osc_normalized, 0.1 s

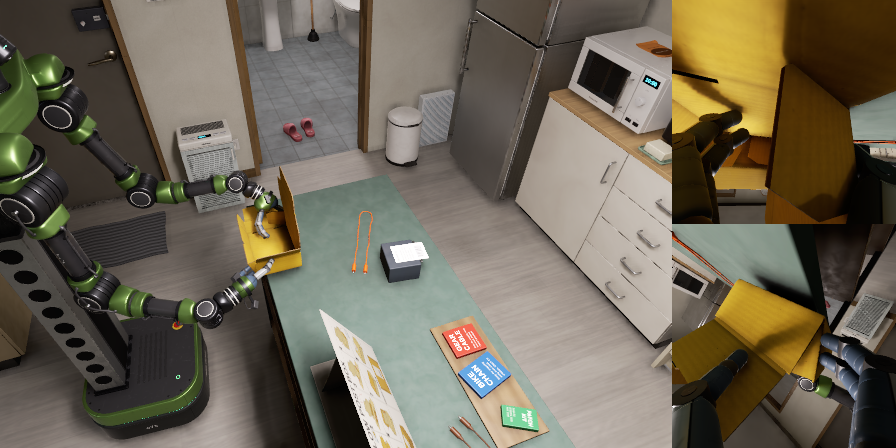R 580 -207 919, 53 81 -27, -75 30 -58, 79, tips 0 -49 146, 12 48 147, -12 46 146. L 668 3 869, 20 -75 -62, 96 28 -3, 84, tips 0 52 145, 12 -52 143, -12 -46 147. Base. Camera 597 -1239 2064, 17 70 -69, 97 -25 -2

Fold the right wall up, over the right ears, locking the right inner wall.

[-0.029, -0.018, -0.012, 0.092, -0.050, -0.033, -0.33, 0.000, 0.000, 0.000, 0.000, 0.000, 0.000, 0.000, 0.000, 0.000, 0.000, 0.000, 0.000, 0.000, 0.000, 0.000, -0.08, 0.000, 0.000, 0.000, 0.000, 0.000, 0.000, 0.000, 0.000, 0.000, 0.000, 0.000, 0.000]
